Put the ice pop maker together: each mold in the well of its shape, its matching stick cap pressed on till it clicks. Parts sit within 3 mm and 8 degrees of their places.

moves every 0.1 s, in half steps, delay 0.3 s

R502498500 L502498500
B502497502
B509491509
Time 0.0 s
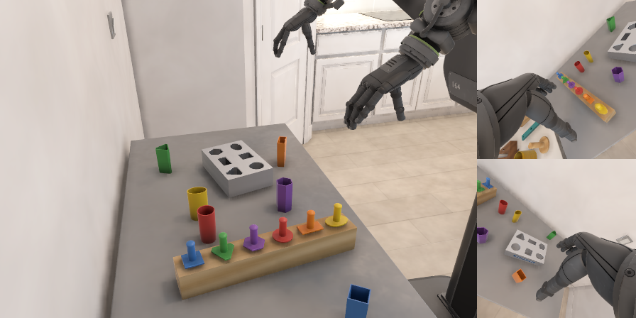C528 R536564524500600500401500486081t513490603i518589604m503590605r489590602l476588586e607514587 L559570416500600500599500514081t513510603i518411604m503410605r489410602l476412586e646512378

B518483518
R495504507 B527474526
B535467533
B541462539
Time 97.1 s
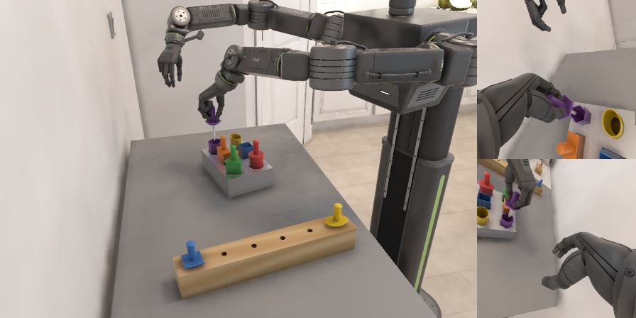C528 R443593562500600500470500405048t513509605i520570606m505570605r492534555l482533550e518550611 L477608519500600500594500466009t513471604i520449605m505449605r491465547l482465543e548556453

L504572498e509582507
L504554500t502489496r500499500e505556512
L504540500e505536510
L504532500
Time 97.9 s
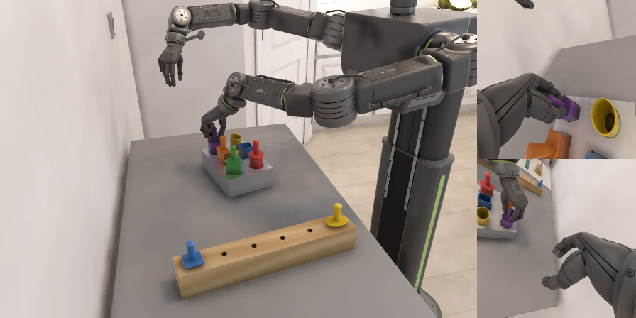C528 R444592562500600500470500405048t513509605i520570606m505570605r492534555l482533550e518550611 L477625519499600504594502465009t513471604i520449605m505448604r491464547l482465543e549575453

hold
L502510498t501492498i500505499m500504499
L502498498t500497500i500502500m500501500
L502494498t500501500i500499500m500499500
Lt500501500i500498500
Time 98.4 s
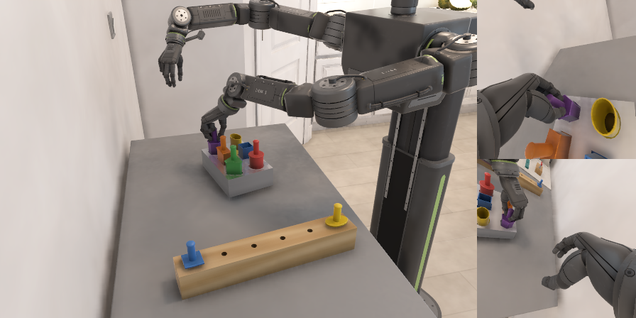C528 R444592562500600500470500405048t513509605i520570606m505570605r492534555l482533550e517550611 L477625519499600504594502465009t513471603i520449605m505448604r491464547l482465543e549575453

L506496499t500502500i500497500m500498500
L506492499t500502500i500497500m500497500
L506474499t500506500i500494500m500494500r500501501l500500501
L504452498t500503500i500498500m500498500
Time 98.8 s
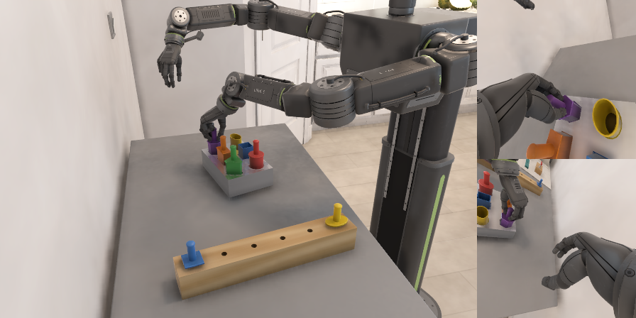C528 R443593562500600500470500405048t513509605i520570606m505570605r492534555l482533550e517550611 L476625519500600503594501466012t513473604i520448605m505448605r491464547l482465543e549575453

L504424496t500505500i500496500m500496500r500502505l501502503
L503408488t500504500l500501503
L504414455500496500500l501502503
L502432419500494500500r500500502l501502503e513462444
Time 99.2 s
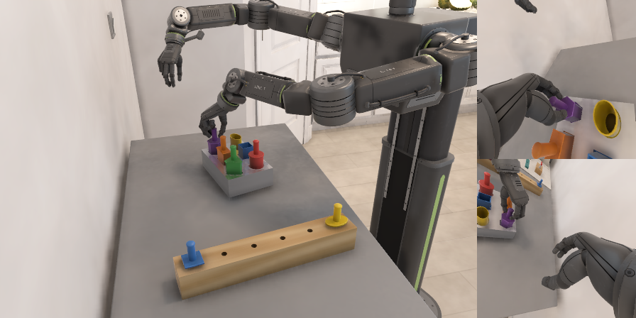C528 R443593562500600500470500405048t513509605i520570606m505570605r492534555l482533550e518550611 L477621519500600503594501466021t513477604i520443605m505443605r491465548l481465544e549573452

L501456387500490500500r500500502l501501502
L499472373500488498500
L501486367500486498500r500500502l500500501
L501492365498486498500l500500501
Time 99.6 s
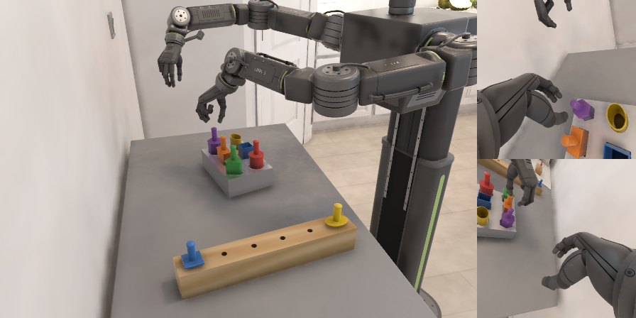C528 R443593563500600500470500405048t513509605i520570606m505570605r492534555l482533550e518550611 L477607512499600503595502467027t513480604i520440605m505440605r491466553l482468547e550566446

L503498365498484500500e536498434
L501502365498484500500l500499501e540500438
L501506365498484500500e539498444
L501508365498486500500
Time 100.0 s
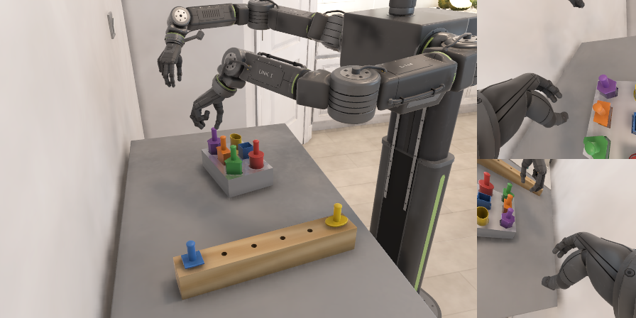C528 R443593562500600500470500405048t513509605i520570606m505570605r492534555l482533550e518550611 L476603490500600503597501475028t513481604i520440605m505440605r491466555l482468549e555564432

L501510365498486498500
L501512365498484498500
L501516365498484500500
L501516365498484500500
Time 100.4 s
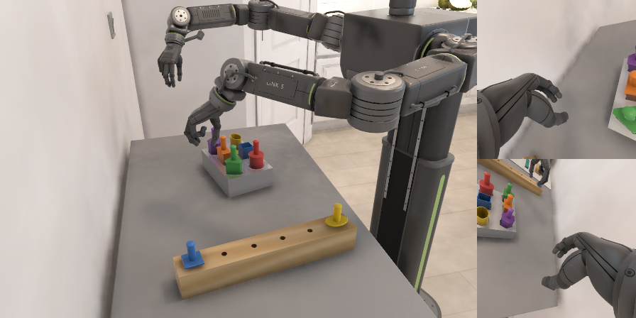C528 R443593562500600500470500405048t513509605i520570606m505570605r492534555l482533550e518550611 L475604466500600502599501484028t513481604i520440605m505440605r491466555l482467550e562564421

L501520365498486500500
L501522367498486500500e515506486
L501524367498484500500
L503526367498484500500
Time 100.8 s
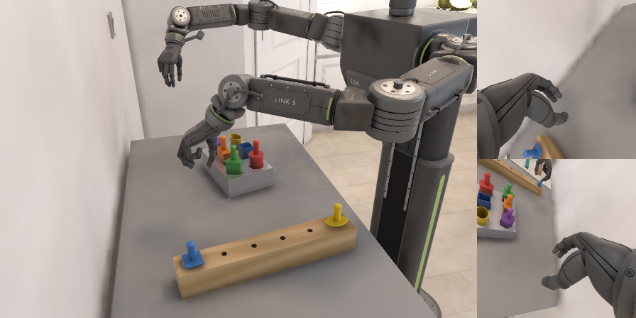C528 R443593562500600500470500405048t513509605i520570606m505570605r492534555l482533550e518550611 L474607442500600501600500493028t513481604i520440605m505440605r491466555l482467550e568566414

L503530369498486500500
L502534375498488500500
L500534398
L501532426498494502500
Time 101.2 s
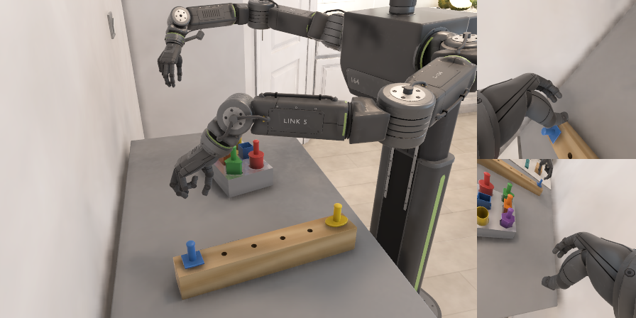C528 R443593562500600500470500405048t513509605i520570606m505570605r492534555l482533550e518549611 L473611419500600501600500502028t513481604i520440605m505440605r491466555l482467550e571567412

L502520460
L504510483
hold
hold
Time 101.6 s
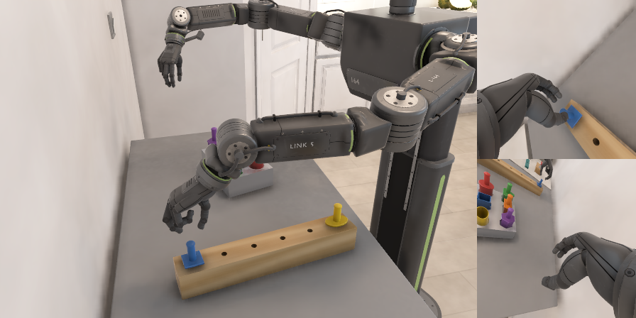C528 R443593562500600500470500405048t513509605i520570606m505570605r492534555l482533550e518549611 L472617400500600501600500508028t513481604i520440605m505440605r491466555l482467550e568570415

hold
hold
hold
hold
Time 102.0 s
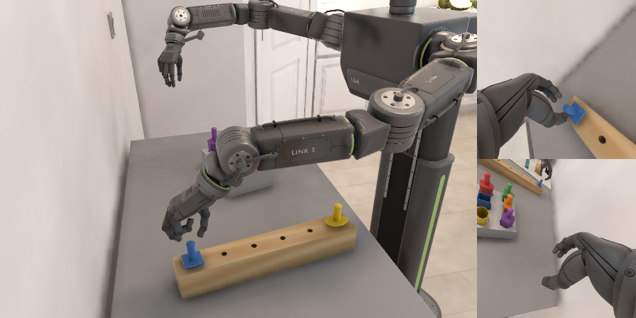C528 R443593562500600500470500405048t513509605i520570606m505570605r492534555l482533550e518549611 L472619397500600500600500508028t513481604i520440605m505440605r491466555l482467550e568571416

hold
L504498502
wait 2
L506514501
L506530501
L506546501
L504550502500500500500t500499501i500503500m500502501
L504552500t500493501i500509500m500507501
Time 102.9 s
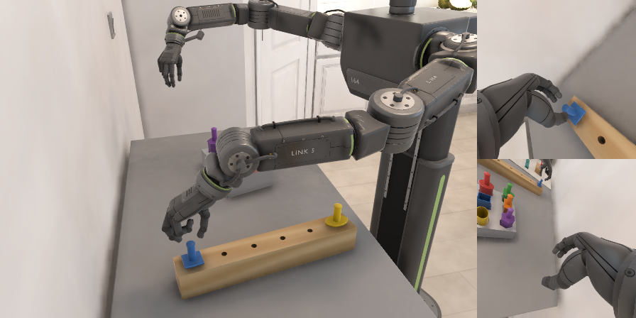C528 R443593562500600500470500405048t513509605i520570606m505570605r492534555l482533550e518549611 L472620398500600500600500508028t513481604i520440605m505440605r491466555l482467550e568571416

L504544502t500495500i500505500m500504500
L504530502t500493499i499504499m500503499r500500499l500500499
Lt500498500i500503500m500503500r500500501l501500500
Lt500496500i500504500m500505500
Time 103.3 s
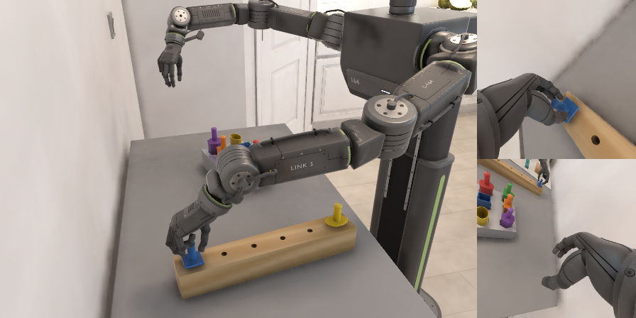C528 R443593562500600500470500405048t513509605i520570606m505570605r492534555l482533550e518549611 L472629398500600500600500508020t513477605i520446606m505444606r491466555l482467550e567575418

Lr500500501
Lt500497499i500501499m500501499
L506496499t500493498i499503499m500502499r500500498l500500498
L506476499t501488496i499505498m500505498
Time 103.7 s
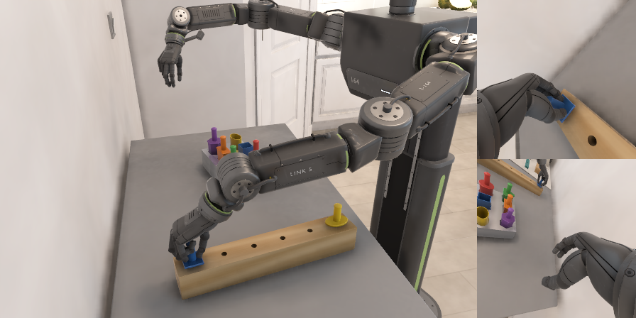C528 R443593562500600500470500405048t513509605i520570606m505570605r492534555l482533550e518549611 L472632398500600500600500508012t513473605i520449605m505448605r492466556l483467550e566577420

L506450501r500500497l500500498
L504418504i499506498m499506497l500500498
L507396509r500500498e514452475
L512394537t500494498i500503499m500504498r500500498l501500498e521446466
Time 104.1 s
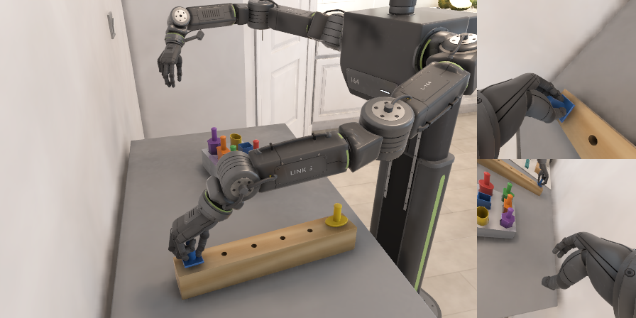C528 R443593562500600500470500405048t513509605i520570606m505570605r492534555l482533550e518549611 L472630398500600500600500508010t513471604i520450605m506448605r492466554l482467548e566576419

L521406570t500493498i500503499m500504499r500500498e532450461
L528424600502498500500t500491498i499504499r500500498l500500498e533466467
L532436615t500490497m500505498r500500498l500500498e528470475
L533446625502496500500t500489497i499505499m500506498r500500498e517478486
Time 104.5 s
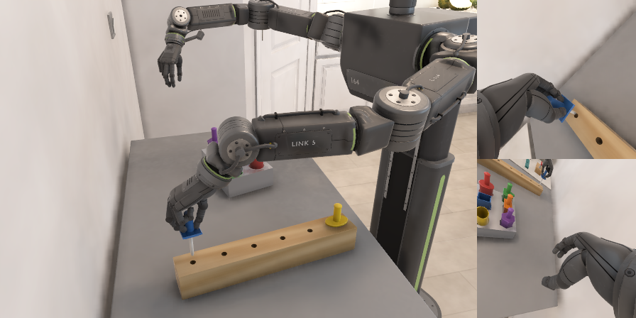C528 R443593562500600500470500405048t513509605i520570606m505570605r492534555l482533550e518550611 L472613401500600499600500508010t513472604i520450605m505449605r492466551l483467546e569569414

L533456629i499506498r500499498l500499499e506480495
L533462631502496498500l500499499e492476505
L533468631e483478512
L533470631500496500500
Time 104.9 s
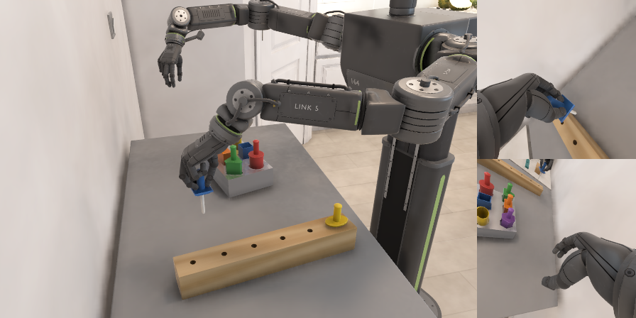C528 R443593562500600500470500405048t513509605i520570606m505570605r492534555l482533550e518550611 L478602421499600500599501510009t513471604i520450605m505449605r492467549l482467544e575563408

L533474633e470474525
Re496504496 L534478635502498500500e465450534
L534482635502498498500e462436542
L533486633502496498500t501489496r500499499l500499499e459428552
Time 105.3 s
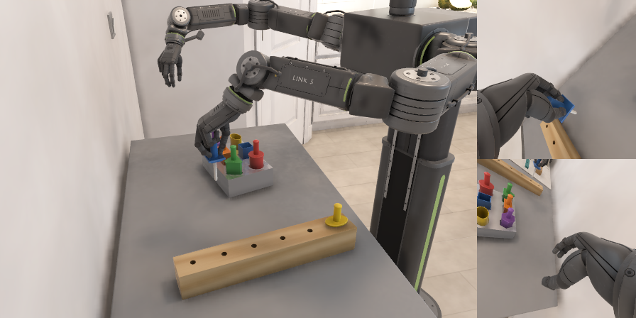C528 R443593562500600500470500405048t513509605i520570606m505570605r492534555l482533550e518550611 L483596444499600499599501513009t513472604i520451605m505449605r492466548l482466543e574559409

L533490633e456424565
L533496633e455428575
L535504631500498500500e456436583
L535512631500496500500e453460589
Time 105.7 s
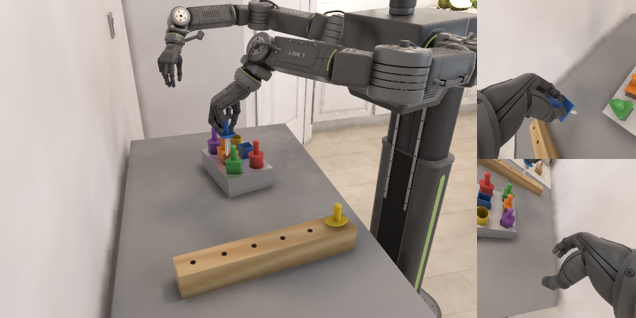C528 R443593562500600500470500405048t513509605i520570606m505570605r492534555l482533550e518551611 L489593468500600500599500515009t513471604i520451605m505449605r492465548l482465543e568549416

L533522629e455466595
L532540623502496500500e455488595
L529556610e454532581
L522562580e459568554
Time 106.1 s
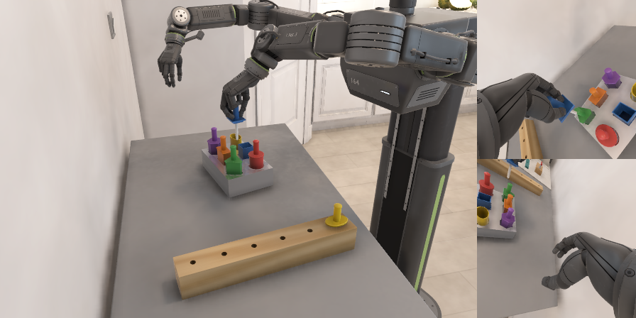C528 R443593562500600500470500405048t513509605i520570606m505570605r492534555l482533550e518551611 L495595491500600499599500517009t513471604i520451605m505449605r492465547l482465543e560538430

L515558549e471578527
L508540521t501491497i500503499r499499500e483554514
Lt501492498m500505498e492530505
hold
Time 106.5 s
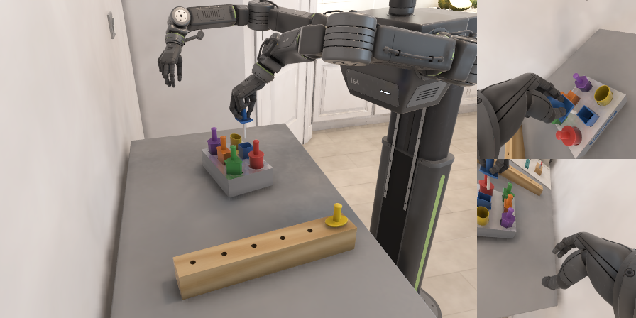C528 R443593563500600500470500405048t513509605i520570606m505570605r492534555l482533550e518551611 L500604509500600500598500518009t513471604i520451605m505449605r492465547l482465543e553540444

hold
hold
hold
hold
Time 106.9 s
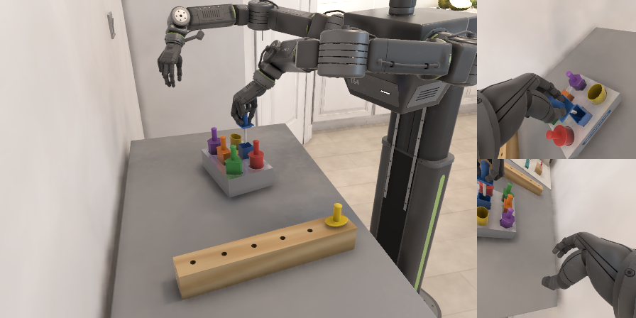C528 R443593562500600500470500405048t513509605i520570606m505570605r492534555l482533550e518550611 L500608511500600500598500518009t513472604i520451605m506449605r491464547l482465543e551547445

hold
Lt500491497
hold
L502500498
hold
Lt500490497
L504498498i499504499m499506497
hold
